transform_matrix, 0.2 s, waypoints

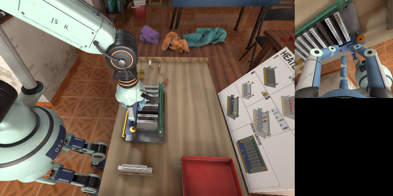R 407 52 123, 0 1 -100, -84 -54 -1, 28, tips 0 -23 147, 19 11 146, -19 11 147. Base. Camera 488 -250 566, -6 63 -77, 100 5 -3
matrix: 0.541 -0.841 0.003 0.407 -0.841 -0.540 0.008 0.052 -0.005 -0.007 -1.000 0.123; gripper: 0.028; thumb: 0.000 -0.023 0.147; index: 0.019 0.011 0.146; middle: -0.019 0.011 0.147
base: 0.000 0.000 0.000

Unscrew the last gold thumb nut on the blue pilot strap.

matrix: 0.261 -0.965 0.003 0.408 -0.965 -0.261 -0.002 0.006 0.002 -0.002 -1.000 0.113; middle: -0.019 0.010 0.147
